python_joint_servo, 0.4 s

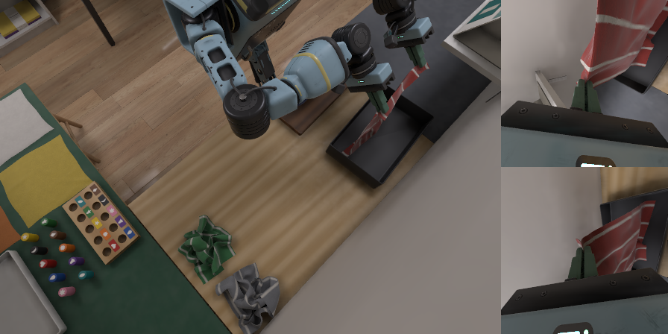R joints 125 27 -88 114 -128 87 -5, 563 -58 305, 76 5 -64, -64 -3 -77, 2. L joints 127 36 -90 122 53 -94 -6, 546 144 301, 75 12 -65, -65 5 -75, 2. Torso joints 427. Base. Camera 607 -602 1004, -23 23 -94, 70 71 0
right.servo_j([2.180, 0.463, -1.529, 1.990, -2.238, 1.522, -0.093])
right.gripper.move(0.002)
left.servo_j([2.217, 0.630, -1.570, 2.125, 0.924, -1.644, -0.111])
left.gripper.move(0.002)
torso.move(0.427)
base.move(0.000, 0.000, 0.000)

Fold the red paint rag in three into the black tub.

right.servo_j([2.130, 0.448, -1.561, 1.904, -2.300, 1.447, -0.125])
right.gripper.move(0.000)
left.servo_j([2.164, 0.620, -1.602, 2.041, 0.851, -1.571, -0.146])
left.gripper.move(0.000)
